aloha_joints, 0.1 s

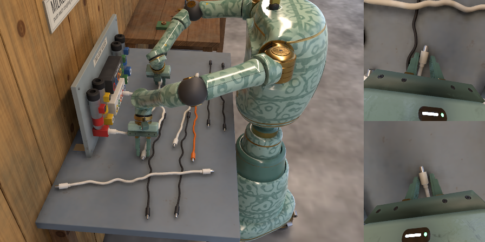R joints 90 15 -116 74 -131 102 -56, 513 -179 15, -1 -43 -90, -100 2 0, 27. L joints 95 32 -123 80 -128 90 -63, 519 321 15, -1 42 -91, 100 1 -1, 27. Torso joints 355. Base. Camera 311 1288 983, 5 -77 -64, -100 -7 1
[1.654, 0.567, -2.153, 1.401, -2.238, 1.574, -1.091, 0.24, 1.574, 0.261, -2.031, 1.300, -2.293, 1.773, -0.981, 0.25, 0.355, 0.000, 0.000, 0.000]

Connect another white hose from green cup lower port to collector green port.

[1.646, 0.563, -2.152, 1.391, -2.238, 1.567, -1.093, 0.25, 1.567, 0.256, -2.031, 1.286, -2.293, 1.767, -0.985, 0.25, 0.355, 0.000, 0.000, -0.001]
